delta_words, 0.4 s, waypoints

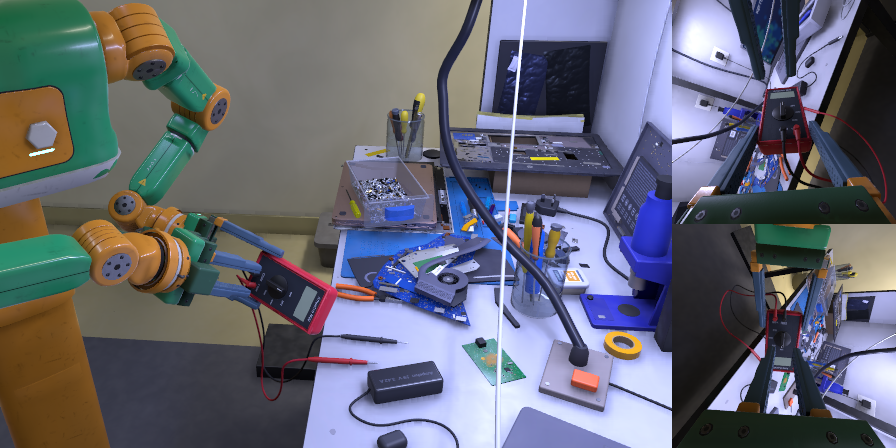R -122 455 680, 50 57 65, 43 -81 39, 24. L -108 500 752, 90 32 -31, -42 82 -39, 72. Camera 614, 0 48 88, 100 0 0

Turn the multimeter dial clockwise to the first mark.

R right 28 down 38 away 37 tipaway 0 L up 1 tipaway 0 close 10
